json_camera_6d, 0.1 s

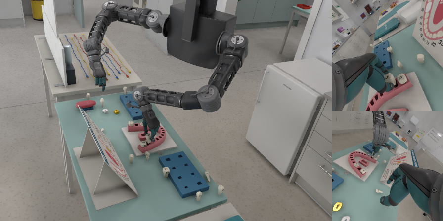R -350 -130 1663, -9 83 55, 43 53 -73, 29, tips 15 17 124, 15 77 125, 6 44 74, -10 40 66. L -87 132 1578, -10 82 56, -64 -48 59, 14, tips 15 -26 124, 15 -66 125, 7 -45 63, -10 -43 56. Base. Camera 1082, 9 -83 -55
{"right": {"position": [-0.350, -0.130, 1.663], "rotation": [0.898, -0.171, 0.406, 0.432, 0.528, -0.731], "gripper": 0.029, "thumb": [0.015, 0.017, 0.124], "index": [0.015, 0.077, 0.125], "middle": [0.006, 0.044, 0.074], "ring": [-0.010, 0.040, 0.066]}, "left": {"position": [-0.087, 0.132, 1.578], "rotation": [-0.758, 0.296, -0.580, -0.643, -0.483, 0.594], "gripper": 0.014, "thumb": [0.015, -0.026, 0.124], "index": [0.015, -0.066, 0.125], "middle": [0.007, -0.045, 0.063], "ring": [-0.010, -0.043, 0.056]}, "base": [0.000, 0.000, 0.000]}

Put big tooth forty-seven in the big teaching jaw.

{"right": {"position": [-0.350, -0.130, 1.663], "rotation": [0.898, -0.171, 0.406, 0.432, 0.528, -0.731], "gripper": 0.029, "thumb": [0.015, 0.017, 0.124], "index": [0.015, 0.077, 0.125], "middle": [0.006, 0.044, 0.075], "ring": [-0.010, 0.040, 0.065]}, "left": {"position": [-0.088, 0.133, 1.579], "rotation": [-0.760, 0.294, -0.580, -0.641, -0.484, 0.595], "gripper": 0.000, "thumb": [0.016, -0.038, 0.122], "index": [0.017, -0.055, 0.122], "middle": [0.007, -0.044, 0.064], "ring": [-0.010, -0.042, 0.056]}, "base": [0.000, 0.000, 0.000]}
